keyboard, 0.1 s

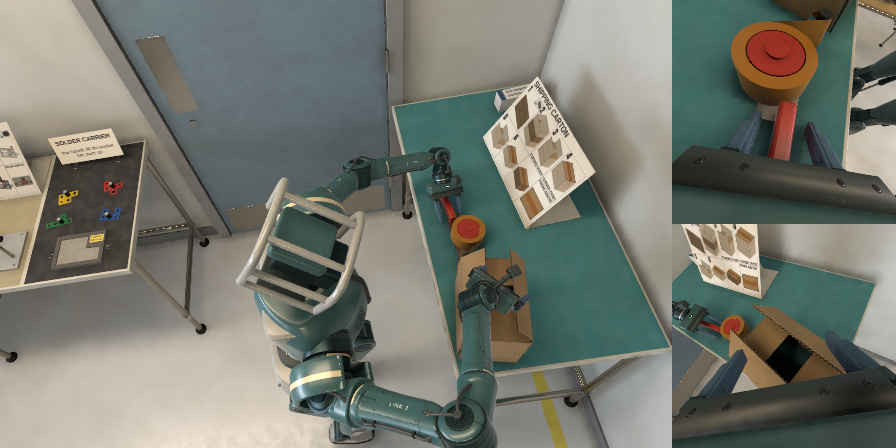R 296 1162 509, 50 71 50, 71 0 -71, 110. L 235 1446 899, 16 72 -68, -97 0 -24, 60. Base. Camera 1468, -10 85 52, 99 11 0

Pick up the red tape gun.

L> x40
